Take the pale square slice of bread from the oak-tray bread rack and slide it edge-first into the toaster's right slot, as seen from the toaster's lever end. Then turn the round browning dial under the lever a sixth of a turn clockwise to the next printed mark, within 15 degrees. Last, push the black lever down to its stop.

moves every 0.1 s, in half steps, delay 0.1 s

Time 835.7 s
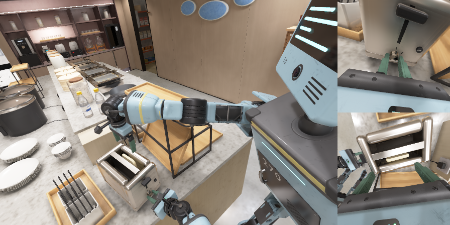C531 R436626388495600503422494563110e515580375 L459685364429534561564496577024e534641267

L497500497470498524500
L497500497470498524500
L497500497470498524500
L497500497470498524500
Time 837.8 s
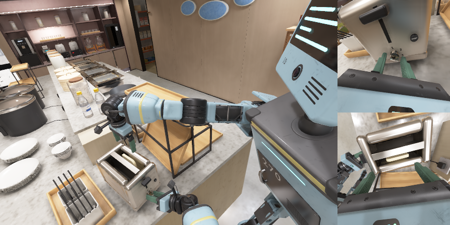C531 R436626387495600503422494563110e515580375 L459685364416529546555551566038e531634274

L525468484506498484500
L516456489509496474500
L508454493511496467500
L503454497512496465500
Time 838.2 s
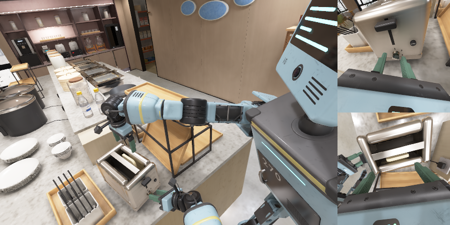C531 R436626387495600503422494563110e515580375 L464678360420538546559541570038e530627268

L502452499512494463500
L502452499510494464500
L502450499510496464500
L500446500511496466500
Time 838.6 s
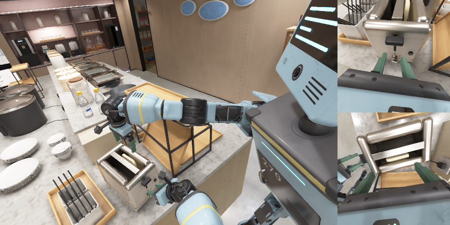C531 R436626387495600503422494563110e515580375 L464667359431555547564517575038e528611266

L492434507510496472500
L484434515508496479500
L476462524
L473488523
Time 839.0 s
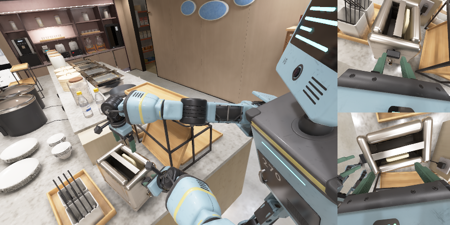C531 R436626387495600504422494563110e515580375 L462655361440563549564501577038e529595269

L485500513
hold
hold
L500500500
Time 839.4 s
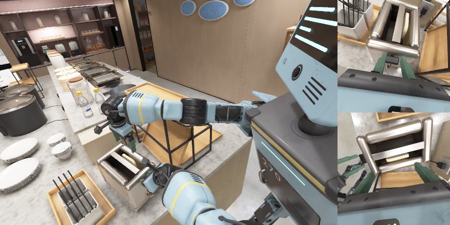C531 R436626387495600503422494563110e515580375 L459654364440564549563500577038e528595273

hold
L500504500499500498471
L500512500
L500520500
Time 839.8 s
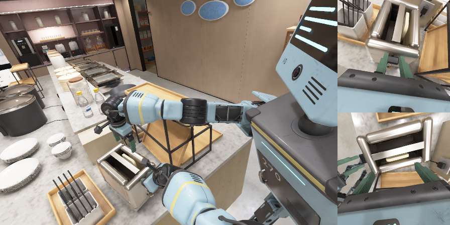C531 R436626387495600503422494563110e515580375 L459654364441565548563500577023e528595273

L500524500
L499526498
L499534498500500500500
L499550498
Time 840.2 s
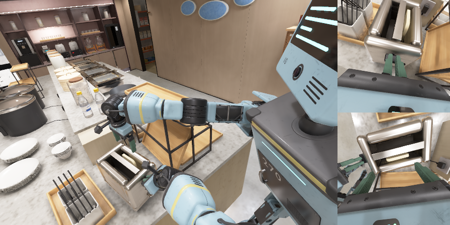C531 R436625387495600503422494563110e515580375 L459658364440563549564500577009e528597273

L499556498
L499554498
L501558498
L502560499
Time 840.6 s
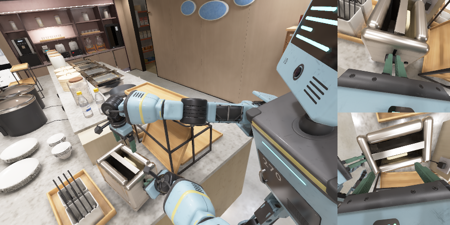C531 R437626387495600504422494563110e515580375 L458664364440562550564500577009e528603273

L502562499
L499558498
hold
L503540497
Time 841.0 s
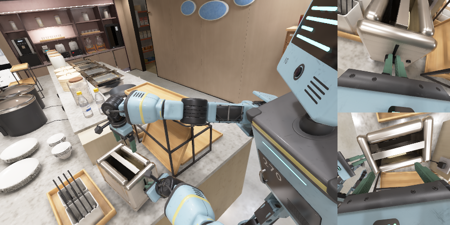C531 R437626387495600504422494563110e515580375 L458669364439562550564500577009e527608274

L503540497
hold
L501536496494498493540
L503522495494498493540
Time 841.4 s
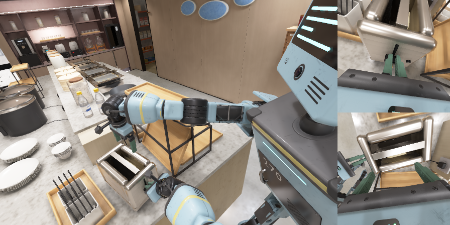C531 R437626387495600504422494563110e515580375 L458669364439561551564500577009e527608274

L505504494496500493540
L508478493496500493540
L517454489497500497540
L527440479500500500540
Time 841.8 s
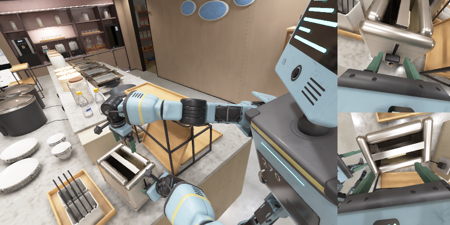C531 R436626387495600503422494563110e515580375 L460666363441564549564500577065e527605273

L534448473500500500538
L527462477
L517476487
L507490494
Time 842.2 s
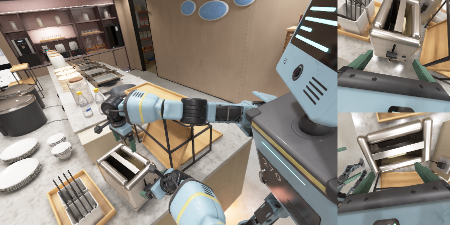C531 R436625387495600503422494563110e515580375 L466656358440564549563500577110e529596265

L504498499
hold
hold
hold
hold
